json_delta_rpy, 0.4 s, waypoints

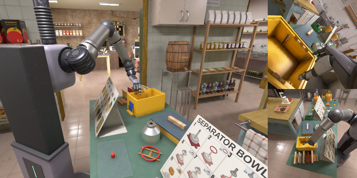R 425 -292 162, 0 0 -100, -64 -77 1, 52, tips 13 -4 105, 13 83 106, 5 37 62, -8 34 55. Base. Camera -438 -627 517, 87 36 -34, 38 -93 -1

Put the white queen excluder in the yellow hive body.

{"arm": {"position": {"x": 6.9, "y": -6.2, "z": 21.2}, "rotation": {"roll": 0.0, "pitch": 0.1, "yaw": 0.0}, "thumb": {"thumb_x": -0.6, "thumb_y": 0.5, "thumb_z": 0.1}, "index": {"index_x": 0.0, "index_y": -0.7, "index_z": 0.2}, "middle": {"middle_x": 0.0, "middle_y": 0.0, "middle_z": -0.5}, "ring": {"ring_x": 0.0, "ring_y": 0.1, "ring_z": -0.6}}, "base": {"forward": 0.2, "left": -0.1, "turn_left": 0.0}}
